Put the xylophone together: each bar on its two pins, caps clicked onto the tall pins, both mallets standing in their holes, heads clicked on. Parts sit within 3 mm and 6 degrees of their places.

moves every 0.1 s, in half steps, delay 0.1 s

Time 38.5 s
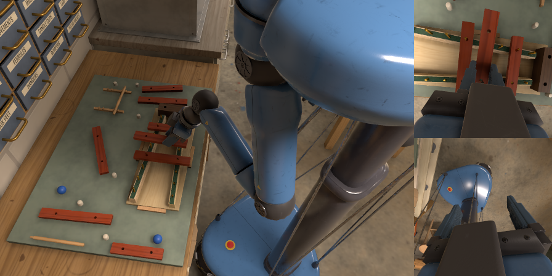C552 R602712452500600500583500556094e647660386 L480706404450586508515500599029e552669334

L508514501501496498500
hold
hold
L500500500
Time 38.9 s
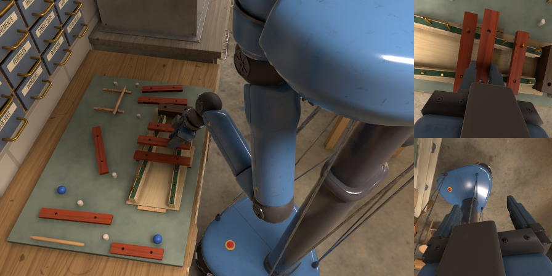C552 R602712452500600500583500556094e647660386 L481708404450586506512500599029e551669332

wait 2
L500502500
L500506500
L503510499
L503510499
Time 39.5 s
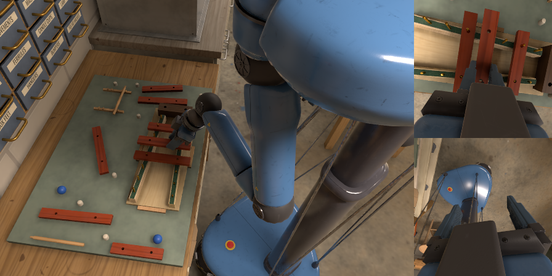C552 R602712452500600500583500556094e647660386 L481709404450586506512500599029e551669332

L500508500
L500508500
L500510500
L500510500
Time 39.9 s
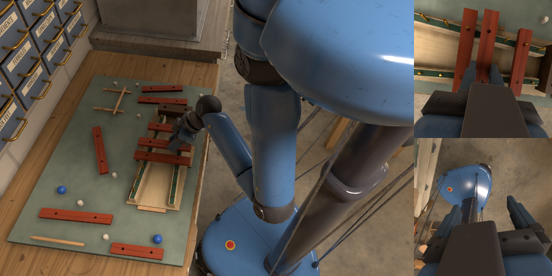C552 R602712452500600500583500556094e647660386 L482711404450586506512500599029e551669331

L500510500
L500508500
L500508500
L500510500
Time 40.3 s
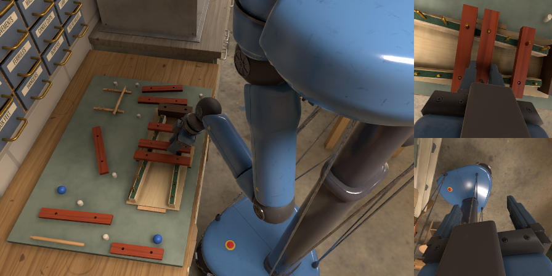C552 R602712452500600500583500556094e647660386 L482714404450586506512500599029e551668331

L500510500
L500510500
L500506500
hold
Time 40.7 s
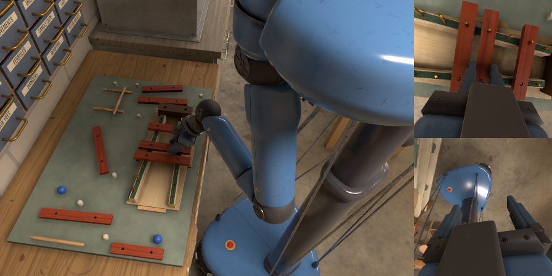C552 R602712452500600500583500556094e647660386 L482716404450586506512500599029e551668331

L500502500
hold
hold
L500500500
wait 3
L500500500500500500510
L500500500500500500505
L500502500
hold
